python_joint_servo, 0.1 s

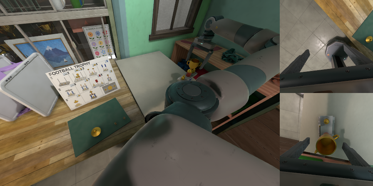R joints 80 123 -80 85 -85 92 -101, 120 -848 304, 0 0 -100, 90 -43 0, 122. L joints 109 72 -84 130 -70 104 -97, 410 364 396, 0 0 -100, 37 -93 0, 128. Torso joints 851. Base. Head -55 50. Camera 96 -65 713, 37 -53 -76, -82 -57 0
right.servo_j([1.395, 2.141, -1.395, 1.483, -1.482, 1.603, -1.771])
right.gripper.move(0.122)
left.servo_j([1.899, 1.249, -1.474, 2.272, -1.219, 1.810, -1.688])
left.gripper.move(0.128)
torso.move(0.851)
base.move(0.000, 0.000, 0.000)
head.move(-0.962, 0.867)

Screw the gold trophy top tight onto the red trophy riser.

right.servo_j([1.394, 2.140, -1.395, 1.484, -1.481, 1.604, -1.769])
right.gripper.move(0.082)
left.servo_j([1.899, 1.248, -1.474, 2.271, -1.220, 1.810, -1.689])
